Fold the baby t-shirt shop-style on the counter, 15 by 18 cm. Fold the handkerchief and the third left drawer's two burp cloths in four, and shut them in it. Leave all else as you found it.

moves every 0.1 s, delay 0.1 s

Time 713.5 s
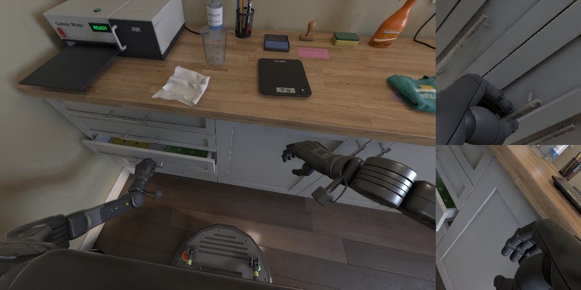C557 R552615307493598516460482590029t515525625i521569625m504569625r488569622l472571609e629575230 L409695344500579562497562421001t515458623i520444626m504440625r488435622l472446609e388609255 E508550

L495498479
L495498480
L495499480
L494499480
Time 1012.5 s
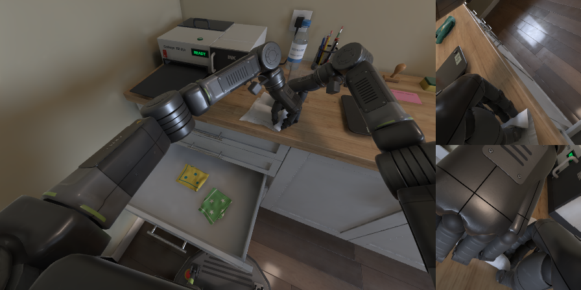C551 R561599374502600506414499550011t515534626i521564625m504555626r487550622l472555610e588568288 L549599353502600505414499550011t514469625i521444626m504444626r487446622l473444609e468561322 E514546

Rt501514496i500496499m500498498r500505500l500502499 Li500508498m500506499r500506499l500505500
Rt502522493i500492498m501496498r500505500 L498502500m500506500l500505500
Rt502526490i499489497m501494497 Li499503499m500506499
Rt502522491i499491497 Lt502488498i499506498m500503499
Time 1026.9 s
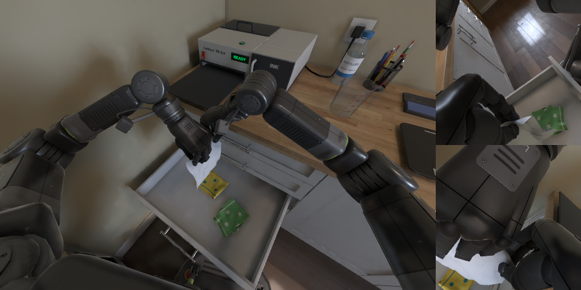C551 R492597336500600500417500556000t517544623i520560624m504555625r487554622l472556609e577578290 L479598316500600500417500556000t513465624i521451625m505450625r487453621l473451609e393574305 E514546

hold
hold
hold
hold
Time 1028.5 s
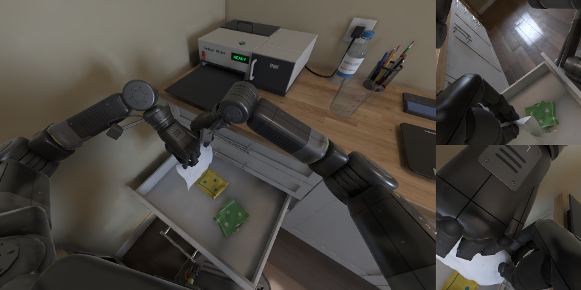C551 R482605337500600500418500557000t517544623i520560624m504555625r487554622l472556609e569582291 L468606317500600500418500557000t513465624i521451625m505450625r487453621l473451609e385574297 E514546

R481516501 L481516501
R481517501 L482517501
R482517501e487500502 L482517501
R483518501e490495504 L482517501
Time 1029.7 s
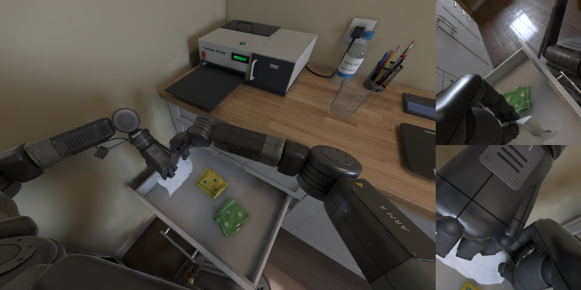C551 R460629340499600501418498557000t517544623i520560624m504555625r487554622l472556609e553579294 L447629320498600501418498558000t513465624i521451625m505450625r487453621l473451609e375572284 E514546

R488521501 L488521501501500501500
R489521501501500501500 L489521501
R490522501501500501500 L490521501501500501500
R490523501501500501500 L490523501501500502500
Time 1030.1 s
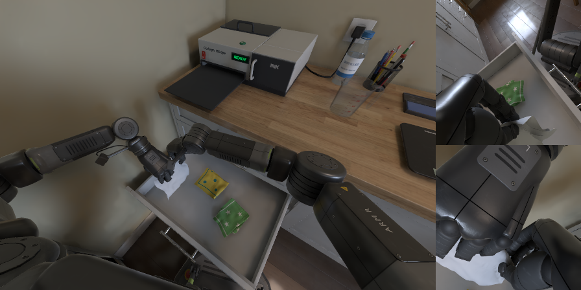C551 R455638340497600502418497557000t517544623i520560624m504555625r487554622l472556609e548583292 L442638321498600502418497558000t513465624i521451625m505450625r487453621l473451609e374573282 E514546

R491524501 L491524501
R491524501501500501500 L491525501501500501500
R491524501501500502500 L491524501501500501500
R492524501 L493524501501500501500
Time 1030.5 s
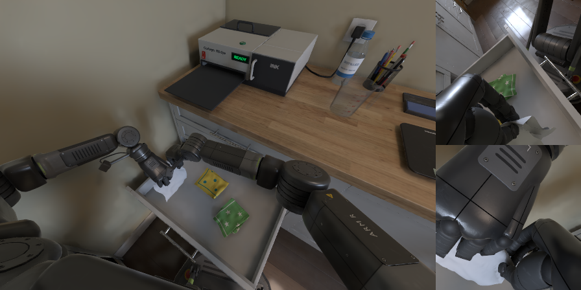C551 R452648342496600503418495557000t517544623i520560624m504555625r487554622l472556609e541588289 L438649322496600503418495558000t513465624i521451625m505450625r487453621l473451609e375576282 E514546

R493525500501500502500 L494525501501500501500
R495525500502500502500 L494525500502500502500
R496524500e486508492 L496524499
R498523499502501502500e488505494 L498523498502500502500
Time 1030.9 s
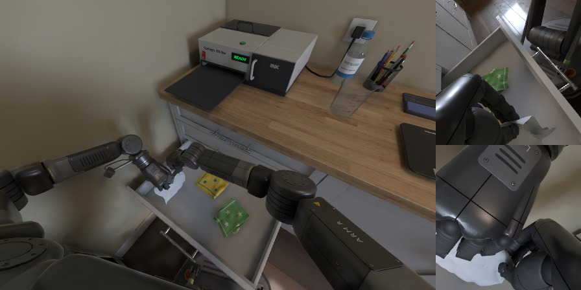C551 R449659342494600504418493557000t517544623i520560624m504555625r487554622l472556609e536593286 L435659322494600504419493558000t513465624i521451625m505450625r487453621l473451609e377580282 E514546

R502522496502500503500e497511492 L503522497502500503500
R508521492502500503500e506519489 L508521493502500503500
R514520490502500503500 L513520490502500503500
R516517489502500503500 L516517488502500503500
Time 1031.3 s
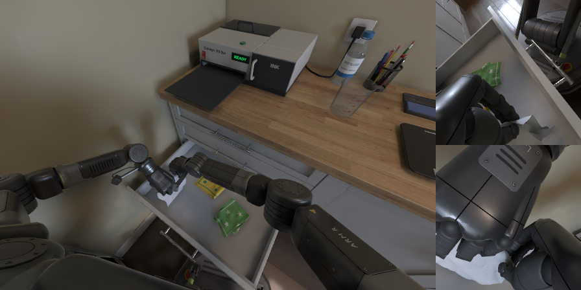C551 R451668340490599507419488557000t517544623i520560624m504555625r487554622l472556609e538599282 L437668320490599507419488557000t513465624i521451625m505450625r487453621l473451609e379584282 E514546

R518516487502500502500 L518515487502500502500e506508502
R518514486 L519513486e505507502
R519512486500500500500 L519512486
R520511486 L520511486
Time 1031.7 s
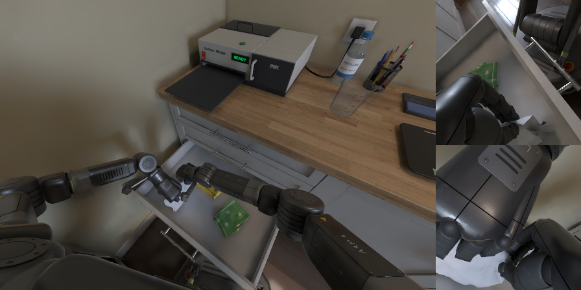C551 R458674335488599508419486557000t517544623i520560624m504555625r487554622l472556609e547604279 L444675315488599508419486557000t513465624i521451625m505450625r487453621l473451609e381588283 E514546

R519508487499500499500 L519508487499500499500
R517506488499500498500 L517506488499500498500
R514504490498500498500 L513504490499500498500
R510502492499500498500 L510502492499500498500
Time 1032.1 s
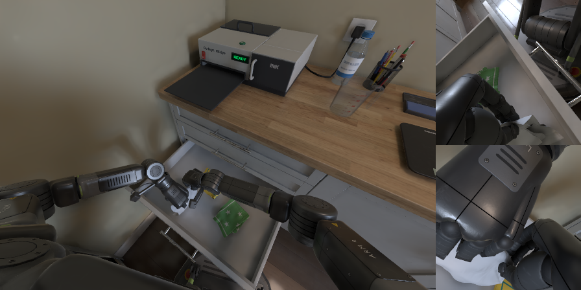C551 R465678330490599507419488557000t517544623i520560624m504555625r487554622l472556609e553607277 L451678310490599507419488557000t513465624i521451625m505450625r487453621l473451609e384592283 E514546

R506501495499500499500
L503500498
hold
hold
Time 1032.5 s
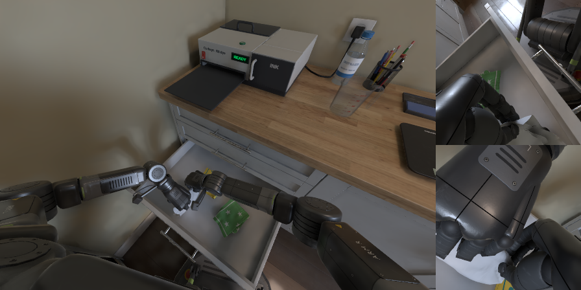C551 R466678329491599506419489557000t517544623i520560624m504555625r487554622l472556609e555607276 L452678309491599506419489557000t513465624i521451625m505450625r487453621l473451609e384593283 E514546

hold
hold
R498499500 L497498499
R495499499501500500500 L494499499
R493499499501500501500 L492499499
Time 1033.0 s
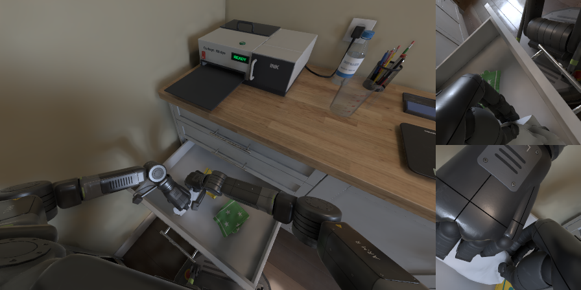C551 R465678329491599506419489557000t517544623i520560624m504555625r487554622l472556609e554607276 L452678309491599506419489557000t513465624i521451625m505450625r487453621l473451609e383592283 E514546

R492500498501500501500 L491500498501499502500
R493501498502500502500 L492501498
R495502497502500503500 L495502497502500503500
R498505497503500504500 L498505497503500504500
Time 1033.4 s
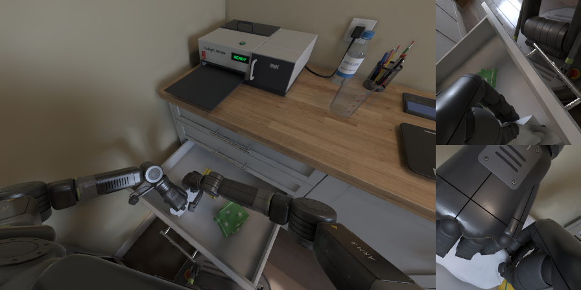C551 R462679329489599508419487557000t517544623i520560624m504555625r487554622l472556609e552609275 L448679309490599507418487557000t513465624i521451625m505450625r487453621l473451609e382591282 E514546

R501508497503500505500 L501508497503500505500
R502511497503500505500 L503510497503500504500
R503511497503500504500 L503510497503500504500
R503510497503500503500 L503510497503500504500
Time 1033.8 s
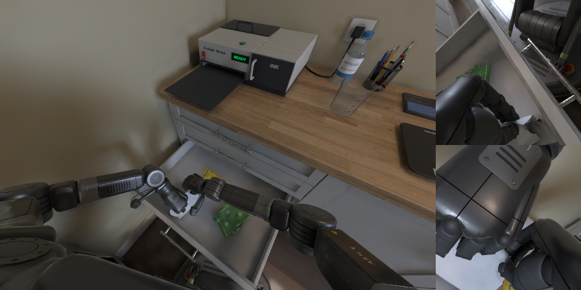C551 R462682328483598512420480556000t517544623i520560624m504555625r487554622l472556609e552612272 L448682308484598511420480556000t513465624i521451625m505450625r487453621l473451609e383593282 E514546

R505509497502500503500 L505509497502500503500
R506508496502500503500 L506508496502500503500
R507508495502500503500 L507508495
R507507495 L507507495502500502500
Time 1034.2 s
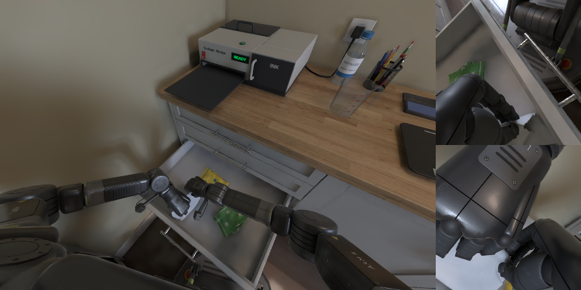C551 R464686327479597515421475555000t517544623i520560624m504555625r487554622l472556609e554615269 L449686307479597514421475555000t513465624i521451625m505450625r487453621l473451609e386596282 E514546

R506506496501500501500 L507506495
R505505496501500501500 L505504496501500501500
R505503497 L504503496
hold
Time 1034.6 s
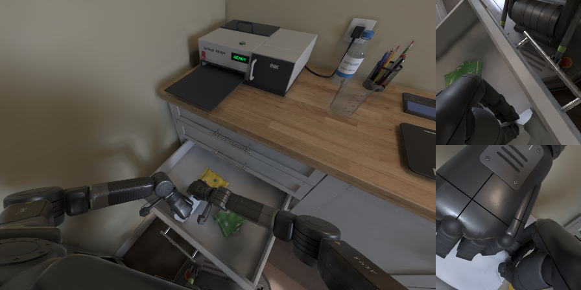C551 R465689326478596516421473555000t517544623i520560624m504555625r487554622l472556609e555616267 L452689306478596516421473555000t513465624i521451625m505450625r487453621l473451609e387597282 E514546

hold
hold
hold
R503501498 L503501499500500501500
R505502496500500501500 L507503497501501502500
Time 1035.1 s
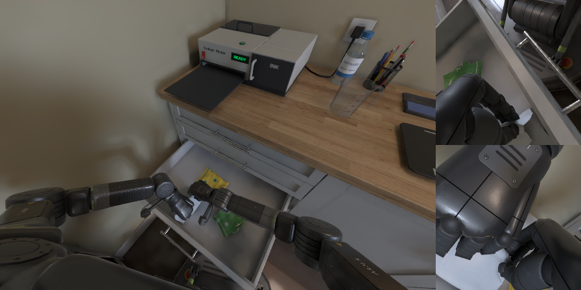C551 R466689325478596516421472555000t517544623i520560624m504555625r487554622l472556609e556616267 L452689305478596516421473555000t513465624i521451625m505450625r487453621l473451609e387598282 E514546

R509505494500500502500 L510505495501501502500
R512506493501500502500 L512506494502500502500
R515509491501500502500 L514508492502500502500
R515510491502500503500 L516509491502500503500
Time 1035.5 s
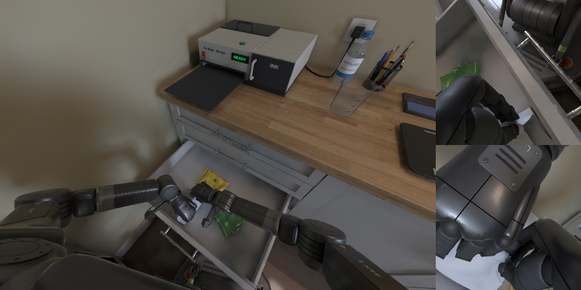C551 R470692323476596517422470555000t517544623i520560624m504555625r487554622l472556609e560618264 L456692303475595517422470555000t513465624i521451625m505450625r487453621l473451609e391602282 E514546

R515511492 L516510491
R515511492501500502500 L515511492501500502500
R514511492 L513511493
R513510493501500501500 L512510493501500501500
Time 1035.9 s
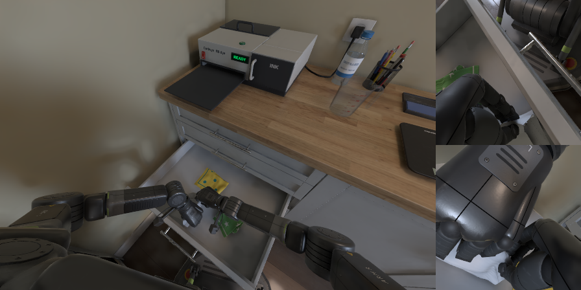C551 R475696320473595519423467554000t517544623i520560624m504555625r487554622l472556609e563619261 L461696301473594519423467555000t513465624i521451625m505450625r487453621l473451609e395606282 E514546

R510508495 L509508495
R507506497 L507506496
R503503498 L504503498
hold
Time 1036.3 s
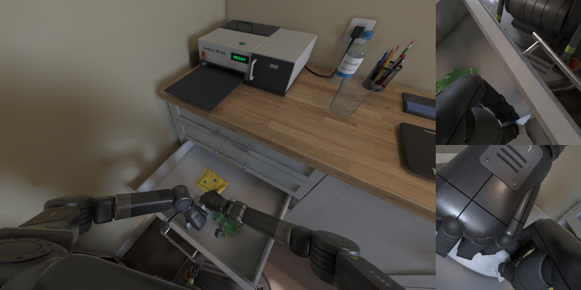C551 R479700318472594519423466554000t517544623i520560624m504555625r487554622l472556609e564620259 L465700298472594520423466554000t513465624i521451625m505450625r487453621l473451609e399609282 E514546

hold
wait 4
R500499501 L500500501
hold
hold
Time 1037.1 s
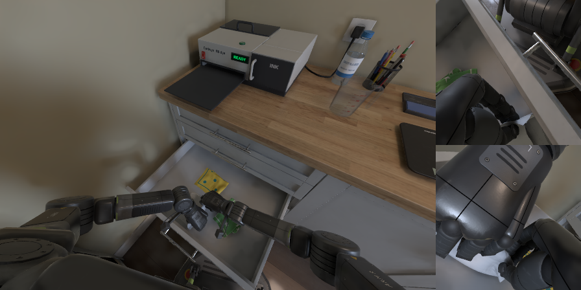C551 R479700318472594519423466554000t517544623i520560624m504555625r487554622l472556609e564620260 L465700299472594520423466554000t513465624i521451625m505450625r487453621l473451609e399609282 E514546

hold
R502502498 L502501498
R504504498 L504503497
R505507497 L505506496500499500500
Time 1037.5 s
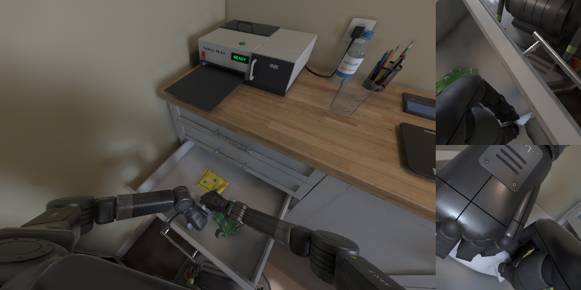C551 R479701318472594519423466554000t517544623i520560624m504555625r487554622l472556609e564620259 L465701298472594519423466554000t513465624i521451625m505450625r487453621l473451609e399610281 E514546

R506508497 L506507497
R505507497500500501500 L506507497
R504505498 L504505498
R503503499 L502503499
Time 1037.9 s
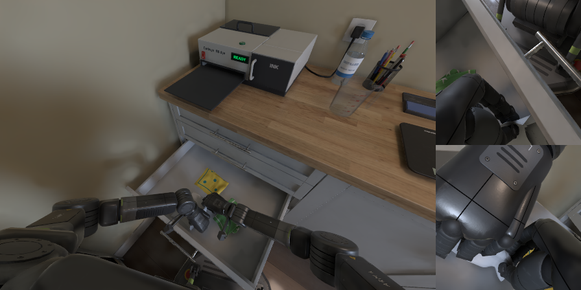C551 R481704317472594519423466554000t517544623i520560624m504555625r487554622l472556609e564620259 L467704297472594519423466554000t513465624i521451625m505450625r487453621l473451609e402612281 E514546

hold
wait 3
Rt500513494i500494498m500495498r500501500l500501501 Lt504481493i499511495m500504498r500498501l499498500
Rt499501498i501500500m500502499r500507500l500507501 Lt503492497i500499499m499495499r499490501l498490501
Rt498487501i501506501m500510500r500512500l499511501 Lt502505500i500485501m499485500r500485501l499484501
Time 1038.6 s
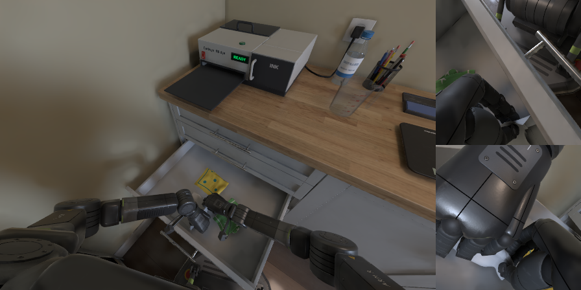C551 R481704317472594519423466554000t517543623i521560624m504556625r487556622l472558610e564620259 L467704297472594519423466554000t514464624i522450625m504448625r487450622l472448609e402612281 E514546

Rt498482501i500509501m500512500r500513500l500511500 Lt501510501i500482501m500485500r500485500l500483500
Rt499482502m500511501l501508499 Lt501513502i499483500m500487501r501491499
Rt500491501m500505500l501505499 Lt500508501i499492500r500492499l501493499
Lt500503500m500498500
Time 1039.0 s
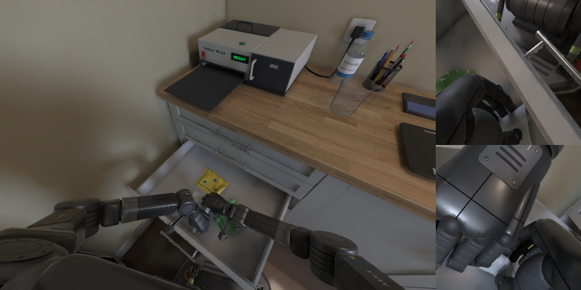C551 R481704317472594519423466554027t515526624i521568625m504568625r487568622l472569609e564620259 L467704297472594519423466554027t515474625i521432626m504433625r487436622l472432610e402612281 E514546

hold
Li500501500r500499500
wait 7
R502498498 L503499498
R506498495 L506499496
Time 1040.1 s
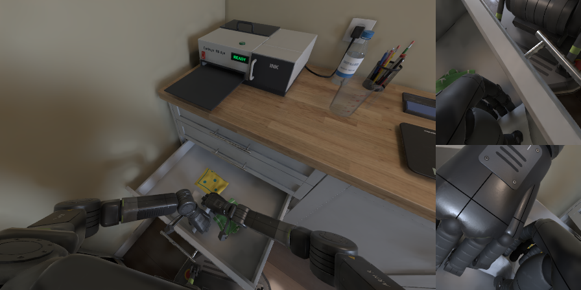C551 R481704317472594519423466554029t515525624i521569625m504569625r487569622l472571609e564620259 L467704297472594519423466554029t515475624i521432626m504432625r487431621l473429609e402612281 E514546

R511496493 L510497493
R515491491 L514495491
R516483492 L514489491
R515477494499500499500 L511481493
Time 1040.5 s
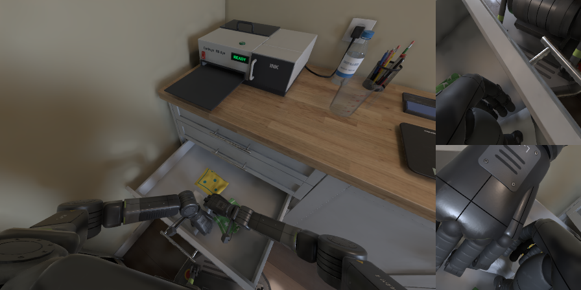C551 R486702314472594519423466554029t515525624i521569625m504569625r487569622l472571609e572621255 L472703294472594519423466554029t515475624i521432626m504432625r487431621l473429609e404613280 E514546

R514473496498501498500 L508475497499499498500
R515472496497502497500 L505473500497498495500
R516473496497503496500 L503473501496498493500
R517473497497503496500 L502472500495498492500
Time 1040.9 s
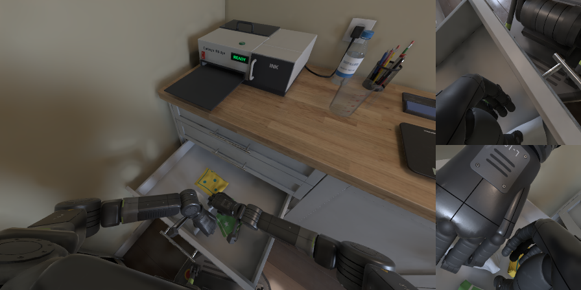C551 R492691312475595517423470556029t515525624i521569625m504569625r487569622l472571609e582619251 L475693293476596517420471553029t515475624i521432626m504432625r487431621l473429609e400610281 E514546

R518474497497503496500 L502472500495497492500
R520474498496502496500 L501472501496497493500
R519477498496502496500 L501474501496497493500
R519478499497502496500 L501476501496498494500
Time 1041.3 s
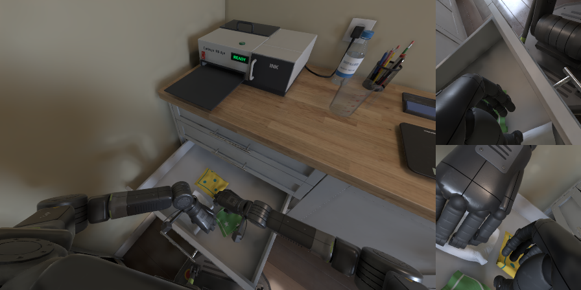C551 R498683311481597514424476560029t515525624i521569625m504569625r487569622l472571609e588617249 L475684293485598511417481552029t515475624i521432626m504432625r487431621l473429609e395607282 E514546

R516483498497502497500e515489502 L500480501497498495500
R512487499 L500484501498499496500
R508492499499501499500 L500490500
L500495500499499499500
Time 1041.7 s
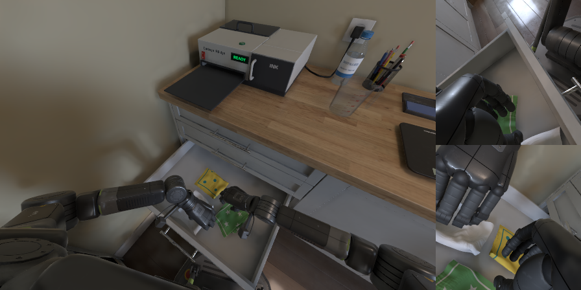C551 R505675310485598511424482563029t515525624i521569625m504569625r487569622l472571609e595612250 L476675293493600506414491550029t515475624i521432626m504432625r487431621l473429609e391602282 E514546

hold
hold
hold
L496500504
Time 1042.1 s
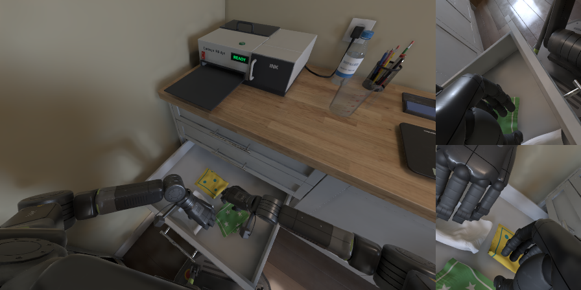C551 R506675310486598511425482563029t515525624i521569625m504569625r487569622l472571609e595612250 L476675293493600505414491550029t515475624i521432626m504432625r487431621l473429609e390602282 E514546

L491500510500499500500
L483501517500498499500
L478501521499498499500
L473501526499497499500
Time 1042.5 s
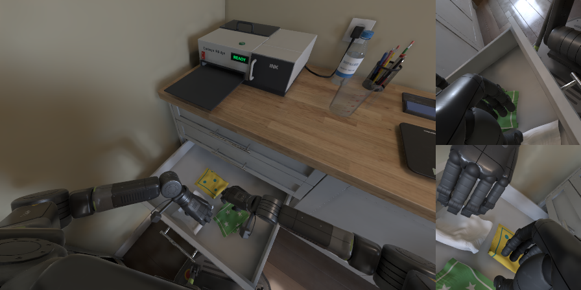C551 R506675310486598511425482563029t515525624i521569625m504569625r487569622l472571609e595612250 L470675299494600505413492548029t515475624i521432626m504432625r487431621l473429609e388599282 E514546

L472500529499497499500
L471501530500497499500
L471501531500497499500
L470501531499497499500
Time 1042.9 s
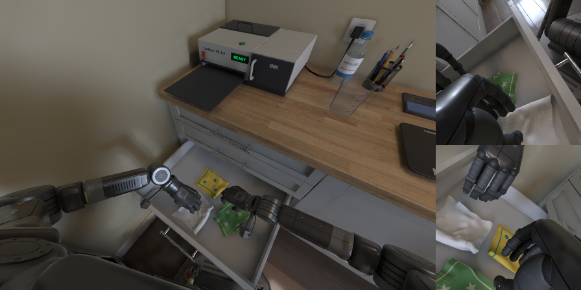C551 R506675310486598511425482563029t515525624i521569625m504569625r487569622l472571609e595612250 L458676311495600503410494544029t515475624i521432626m504432625r487431621l473429609e384595282 E514546

L470500531499496498500e496492504
L470501530e498493504
L470501530500497499500
L471501530499497499500
